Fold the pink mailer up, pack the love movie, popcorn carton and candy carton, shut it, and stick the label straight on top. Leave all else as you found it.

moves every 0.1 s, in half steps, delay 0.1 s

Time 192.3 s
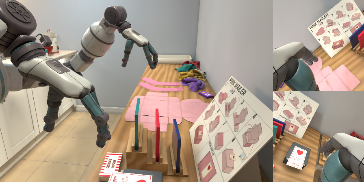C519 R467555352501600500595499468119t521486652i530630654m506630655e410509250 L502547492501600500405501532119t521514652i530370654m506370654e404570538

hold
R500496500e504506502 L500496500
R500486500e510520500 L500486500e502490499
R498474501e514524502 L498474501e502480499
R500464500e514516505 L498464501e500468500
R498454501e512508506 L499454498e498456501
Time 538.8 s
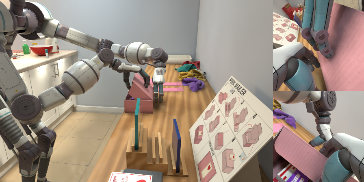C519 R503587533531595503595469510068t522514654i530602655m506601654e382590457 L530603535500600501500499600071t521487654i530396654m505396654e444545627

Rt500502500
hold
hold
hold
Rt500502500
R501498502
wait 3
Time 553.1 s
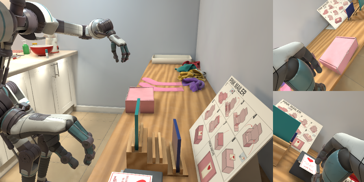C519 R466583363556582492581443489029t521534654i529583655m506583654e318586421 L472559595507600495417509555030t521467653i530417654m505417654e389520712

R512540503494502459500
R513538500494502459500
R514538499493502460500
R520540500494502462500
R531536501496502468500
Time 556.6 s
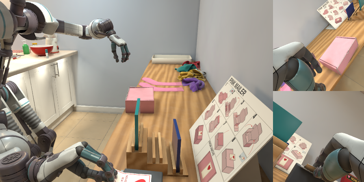C519 R481593362588546487546411493000t521550654i530566655m506569654e343602447 L472559595507600495417509555030t521467653i530417654m505417654e389520712

R482440503
R484432502
R481418504e455486464
R474406509e446482458
R459414531
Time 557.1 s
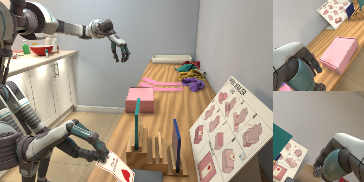C519 R476574363587547487546412493000t521550654i530566655m506569654e332599439 L472559595507600495417509555030t521467653i530417654m505417654e389520712

R449440551
R463470541
R486488518
R501500502
hold
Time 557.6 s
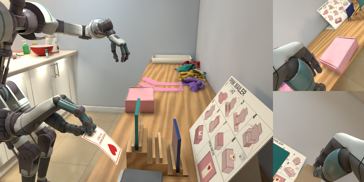C519 R469565371587547487546412493000t521550654i530566655m506569654e322599438 L472559595507600495417509555030t521467653i530417654m505417654e389520712

hold
Rt502505499i500496499m500498499
hold
R498500501
hold
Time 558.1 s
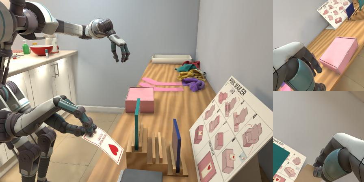C519 R469565371588546487546411493000t522550654i530566656m506569654e322599438 L472559595507600495417509555030t521467653i530417654m505417654e389520712

hold
hold
Re496496495
Re477484477
Re459470456
Re452460446
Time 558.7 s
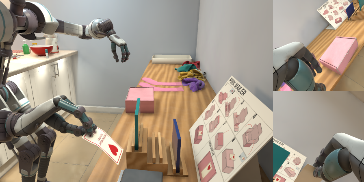C519 R469565371588546487546411493000t522550654i530566656m506569654e317596434 L472559595507600495417509555030t521467653i530417654m505417654e389520712

Re456458448
R499500498e462460453
Re469462459
Re472464463
Re482474473
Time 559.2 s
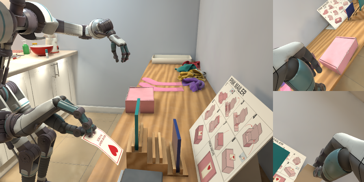C519 R469565370588546487546411493000t522550654i530566656m506569654e308586422 L472559595507600495417509555030t521467653i530417654m505417654e389520712

hold
hold
hold
hold
R479500539 Lt500501500i500499500m500499500
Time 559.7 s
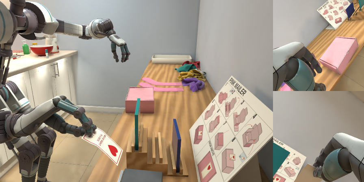C519 R469565370588546487546411493000t522550654i530566656m506569654e307585420 L472559595507600495417509555030t521467653i530417654m505417654e389520712

R455500577501500502500
R441500597
R444498598501500502500
R452502599e417442477
R462502602501498502500e434438472
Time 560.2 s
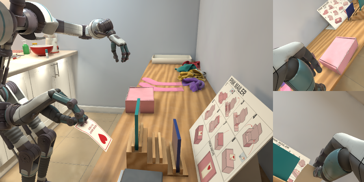C519 R457565390587548487547412493000t522550654i530566656m506569654e284573416 L472558595507600495417509555031t521468653i530416654m505416654e389520712

R480504606502498503500e461436465
R497500608502498503500e489434456
R509500608502498503500e516444455
R515502609
R519502608502498503500
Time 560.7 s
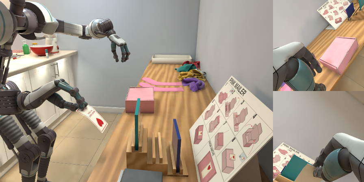C519 R454566418586550488549413491000t522550654i530566656m506569654e283559406 L472559595507600495417509555031t521468653i530416654m505416654e389520711

R519500608e551488474
R518500610502498503500e553508487
R516500611e556526501
R518498610502498503500e559536508
R518500610
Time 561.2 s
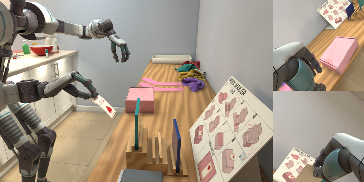C519 R458566446585551489550414490000t522550654i530566656m506569654e297562403 L472558595507600495417509555031t521468653i530416654m505416654e389520711

R518500610502498503500
R518500610
R518500610502498503500e563572550
R518500610502498503500
R518500610504498502500
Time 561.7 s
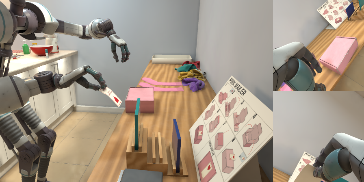C519 R463566474584553491552416489000t522550654i530566656m506569654e313579414 L472559595507600495417509555031t521468653i530416654m505416654e389520711

R518500610504498502500 L506502498500502500500
R518500610502498503500e565570579 L536512485501516502500
R519500608 L570522470504530505500
R524504607502498503500 L590530460505538506500e580536440
R533502603 L593528457506540505500
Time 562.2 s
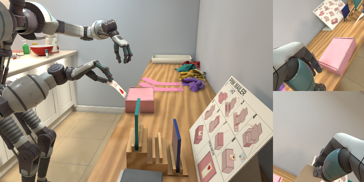C519 R467566502583555492554417488000t522550654i530566656m506569654e330597435 L481561591504600496426506566031t521468653i530416654m505416654e400526704

R548500594502498503500 L590528460506540505500
R564498584 L579526462505538504500
R580496575 L552516476504524502500
R586498570503498500500
R585498569e584508577 L501498502499500498500
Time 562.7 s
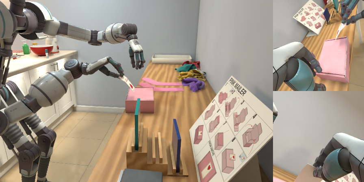C519 R483566525582557493556418487000t522550654i530566656m506569654e352604456 L500567583499600500448499585031t521468653i530416654m505416654e415531690

R581500567501500502500e575504576
R569516555501500502500e556502561
R555532539e531502541
R529534518
hold
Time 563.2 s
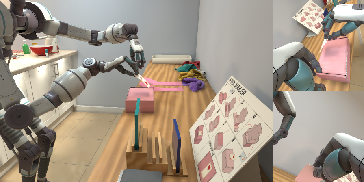C519 R500571540581558493557419486000t522550654i530566656m506569654e364605471 L499567583500600500447500585031t521468653i530416654m505416654e414531690

hold
R499500498
R502504499 L502502496500502500500
R503518500504498499500 L518512474500514500500
R500534500506498498500 L533520450500528500500
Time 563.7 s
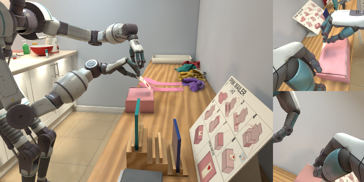C519 R500571540582558494556419486000t522550654i530566656m506569654e363605471 L500567582500600500448500586031t521468653i530416654m505416654e416532689

R499544498506498498500 L542526436500536500500
R496542498 L543524435499538498500e556516425
R490534500 L540526437499538498500e554512422
R482530503 L539524438499536498500
R482528503 L536526432498534501500
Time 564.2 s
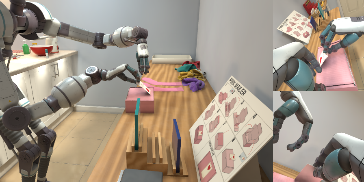C519 R499581540582557497556418484000t522550654i530566656m506569654e357607470 L510573567500600499478501598031t521468653i530416654m505416654e430537669

R486530501 L533532427498530501500
R489528498 L519534426500520500500
R492528499 L504534429500508497500
R490522500 L495534431
R490520503 L493534435e511514459
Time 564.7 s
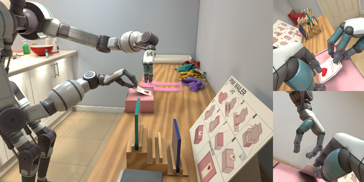C519 R496588540582557497556419484000t522550654i530566656m506569654e352608470 L516582548500600498497502600031t521468653i530416654m505416654e438541650

R494514502 L495542454e505514471
L498546474e500518483
R500500500 L500546493e495520494
L499538498
L498528501
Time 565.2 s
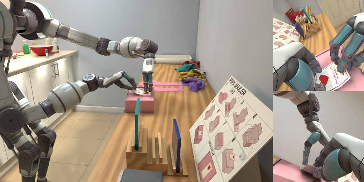C519 R495591540582557497556419484000t522550654i530566656m506569654e351609470 L515592540500600498496502600031t521468653i530416654m505416654e438546646

L498522501
hold
L500518500t500501500
hold
hold
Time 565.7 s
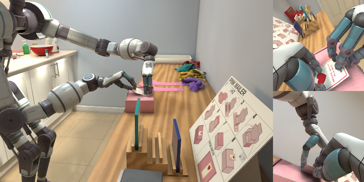C519 R495590540582557497556418484000t522549654i530566656m506569654e351609470 L515594540500600499496501600031t521468653i530416654m505416654e438546645

Rt501504499i499497499
Rt500501500i500499500m500499500
Rt500499500i500501500m500501500 Lt500497500i500502500m500501500
Lt501493499i500504499m500502500
Rt500499500i500501500m500502500 Lt501492499i500504499
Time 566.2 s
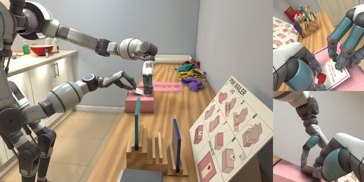C519 R494590540582557497556418484000t522548655i530566656m506569654e351609470 L515594540500600499496501600030t521468653i530417654m505417654e438546645

Ri500502500
Rt500497500i500504500m500503500 Lt500495499
Rt500492499i500510500m500506500 Lt500497500i500499501m500499500
Rt500489498i500511500m500509500 Lt500498500i500498501
Rt500488497i500509499m500510500 Lt500499500
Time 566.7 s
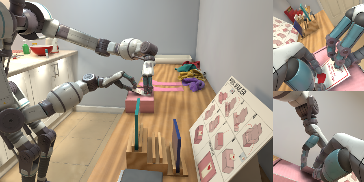C519 R495590540582557497556419484012t522542654i530573655m506575654e351609470 L515594540500600499496501600027t522466653i530419654m505418654e438546645

Rt499491498i500504499m500506500 Li500499500
Rm500501500 Lt499500500i500499500
Rt498498499 Li500499500
Rt497500500m500498500 Li500499500m500499500
R499500498t497501500m500498500 Lt499501500
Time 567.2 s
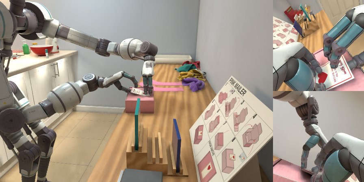C519 R495590540582557497555418484028t523532652i530579654m506581654e351609470 L515594540500600499496501600029t522466653i530418654m505417654e439546645

Rt497502500
Rt497502500 Lt499499500
Rt497503501 Lt500496500i500502500m500501500
Lt500494499i500504499
R500502497t498502501 Lt500494499
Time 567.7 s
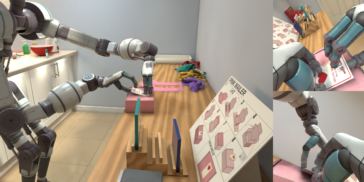C519 R494590541582557497556418484024t521535653i530579654m506579654e351609470 L515594540500600499496501600028t522466652i530418654m505417654e438546645

R494502499t501501500 Lt500496500i500501500
R486502501 Lt500498500i500498500
R480502500 Lt500499500m500499500
R478500501 Li500498501m500499501
R473498501 Lt499500501i500498501
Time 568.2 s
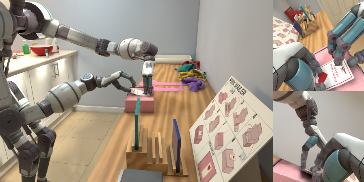C519 R491590540582557497556418484023t521537653i530579654m506579654e348610469 L515594540500600499496501600027t522466652i530419653m505417654e438546645

R464496499
R448488484 Lt499500500
R436478466
R440476437 L493512500t499501500
R453476415 L486508501i500499500m500499500
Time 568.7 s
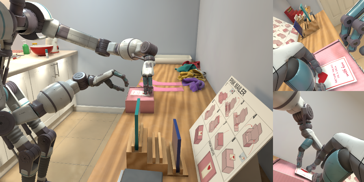C519 R478586536582557497556419484023t521536653i530579654m506579654e338609461 L515594540500600499496501600029t522466653i530417654m505418654e438546646

R462474403 L478504501
R462472403 L471502502
R459472403 L467502503
R462474411e447454420 L464502505t502502500m500499500
R477484443e464470452 L462502503
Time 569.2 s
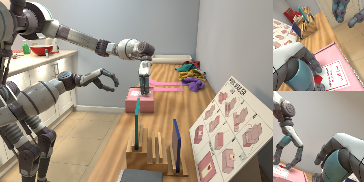C519 R467579512582557497556419484023t521536653i530579654m506579654e325599437 L508594540501600498496502600030t520467653i530417654m505417654e435547651

L464502502t501502500
L465502504t500500501
R502502503 L465502504
L464500502
L466500501
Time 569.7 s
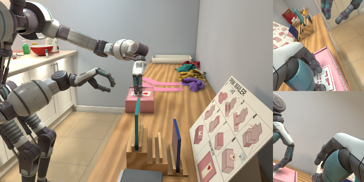C519 R466578507582557497556419484023t521536653i530579654m506579654e323597436 L499594541500600498496502600032t521468654i530417654m505416654e432549656

L473494501e495494516
L480484503
L490458517
L498442527
L501454522
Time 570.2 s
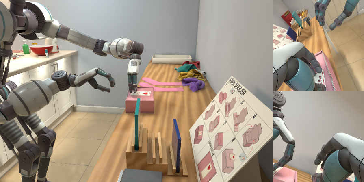C519 R466578507582557497556419484023t521536653i530579654m506579654e323597436 L494589543501600498496502600032t521468654i530417654m505416654e431545662

L499484508
hold
hold
hold
hold
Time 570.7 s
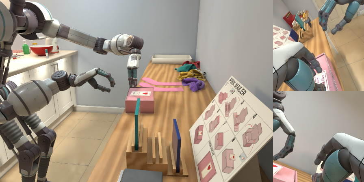C519 R466578507582557497556419484023t521536653i530579654m506579654e323597436 L494585545500600498496502600032t521468654i530417654m505416654e431545662

R496490488t500496500i500504500m500504500 L489490528500486500500t500503499i500497500m500497500
R493482478t500492500i500508500m500508500 L478480557499470498500t500507499i500493500m500494500
R489474473t500490500i500510500m500510500 L470472573496462498500t500510500i500490500m500491500
R488476474500500500500t501489500i500511500m500511500 L467474573496462498500t500511500i500489500m500490500
R489476473t501489500i500511500m500511500 L469474571497462500500t500511500i500489500m500489500e446474584
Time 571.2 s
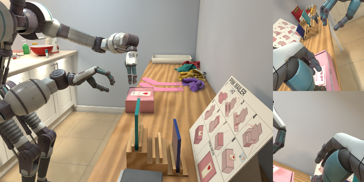C519 R464574503582557497556419484041t521528653i530589654m506589654e322594430 L489580556502600497476504597048t521476653i530408654m505408654e421542678

R493478470t500489500i500511500m500511500 L469476569497462500500t500511500i500490500m500489500e445470579
R494478472t500489500i500510500m500511500 L472476569497464500500t500511500i500490500m500489500e443470573
R492474473t500489500i500510500m500510500 L472474569497464500500t500511500i500489500m500489500
R491476474t500489500i500511500m500510500 L470474570497462500500t500511500i500489500m500489500
R489476473t500489500i500511500m500511500 L469476571499462498500t500508500i500492500
